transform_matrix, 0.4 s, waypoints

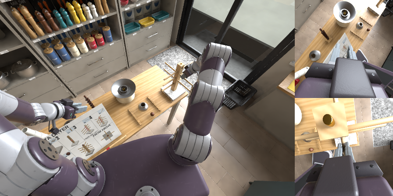R 533 -461 245, 36 15 -92, 35 -94 -1, 11. L 397 208 386, 44 -42 -80, -69 -72 -1, 26. Base. Camera 8 -21 965, 50 -15 -85, -29 -96 0
right matrix: 0.867 0.346 0.359 0.533 0.314 -0.938 0.146 -0.461 0.387 -0.014 -0.922 0.245; gripper: 0.011
left matrix: 0.570 -0.694 0.439 0.397 -0.557 -0.719 -0.415 0.208 0.604 -0.007 -0.797 0.386; gripper: 0.026
base: 0.000 0.000 0.000

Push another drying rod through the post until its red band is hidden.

right matrix: 0.862 0.351 0.366 0.533 0.318 -0.936 0.150 -0.461 0.395 -0.013 -0.918 0.245; gripper: 0.026
left matrix: 0.570 -0.694 0.440 0.397 -0.558 -0.720 -0.414 0.208 0.604 -0.010 -0.797 0.386
base: 0.000 0.000 -0.001
